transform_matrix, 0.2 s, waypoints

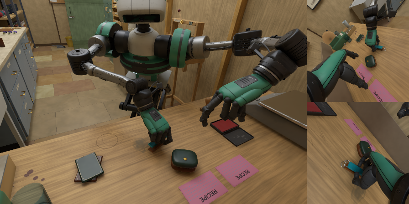R 522 219 22, 1 0 -100, 46 89 0, 10, tips 18 29 107, 18 63 108, 7 44 65, -10 42 58, -22 41 52. L 556 400 199, 0 0 -100, -42 91 0, 96, tips 15 9 124, 24 -102 126, 6 -103 126, -10 -40 66, -22 -39 59. Camera 957 305 462, -82 -22 -52, -28 96 5
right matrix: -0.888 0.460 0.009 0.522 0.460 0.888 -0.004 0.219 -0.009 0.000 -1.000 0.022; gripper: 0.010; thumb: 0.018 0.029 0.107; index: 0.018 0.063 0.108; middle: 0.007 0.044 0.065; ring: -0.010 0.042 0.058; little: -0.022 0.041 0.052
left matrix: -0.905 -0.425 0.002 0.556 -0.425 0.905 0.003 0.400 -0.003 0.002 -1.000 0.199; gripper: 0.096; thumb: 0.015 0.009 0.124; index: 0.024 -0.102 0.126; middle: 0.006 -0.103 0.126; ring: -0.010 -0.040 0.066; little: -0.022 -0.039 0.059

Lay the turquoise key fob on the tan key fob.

right matrix: -0.887 0.461 0.010 0.522 0.461 0.887 -0.003 0.219 -0.010 0.002 -1.000 0.006; gripper: 0.000; thumb: 0.017 0.031 0.105; index: 0.019 0.059 0.107; ring: -0.010 0.041 0.058; little: -0.021 0.040 0.053
left matrix: -0.907 -0.420 0.003 0.556 -0.420 0.907 0.004 0.400 -0.004 0.003 -1.000 0.200; thumb: 0.015 0.010 0.124; index: 0.024 -0.103 0.125; little: -0.021 -0.039 0.059
